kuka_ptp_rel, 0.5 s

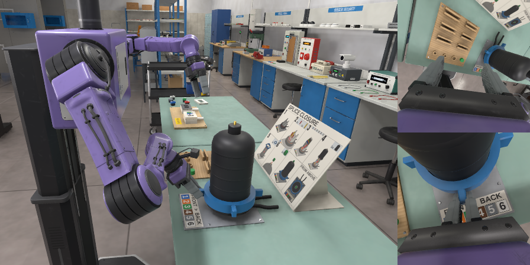R joints 30 41 92 124 -40 105 62, 357 -100 53, 61 -8 -79, -12 -99 0, 14. L joints 77 91 106 131 76 82 33, 414 272 305, 22 -34 -91, 25 -88 39, 80. Torso joints 834. Base. Camera 250 -860 583, 13 92 -38, 99 -13 2

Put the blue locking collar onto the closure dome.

R: PTP_REL {A1 5.87, A2 -26.26, A3 4.32, A4 -27.68, A5 -9.05, A6 33.14, A7 3.92}
R: GRIP(0.0)
L: PTP_REL {A1 0.00, A2 -0.13, A3 0.00, A4 0.02, A5 -0.12, A6 0.04, A7 0.15}
